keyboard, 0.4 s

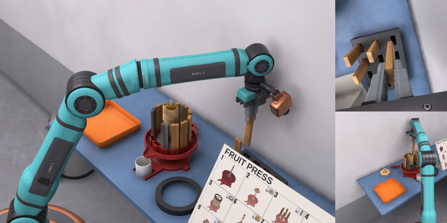R 280 952 1284, -1 100 0, 82 1 57, 11. Camera 1165, 0 59 81, 100 0 0

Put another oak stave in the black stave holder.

> d2 f27 x11
